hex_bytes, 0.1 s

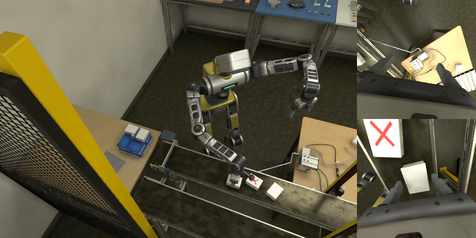R 218 1405 593, 0 100 0, -39 0 -92, 76. L 610 1199 900, 0 100 0, 94 0 35, 110. Base. Camera 1456, -6 80 60, 100 8 0

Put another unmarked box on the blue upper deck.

80180182B8008008004F3800800800800800800000800800800
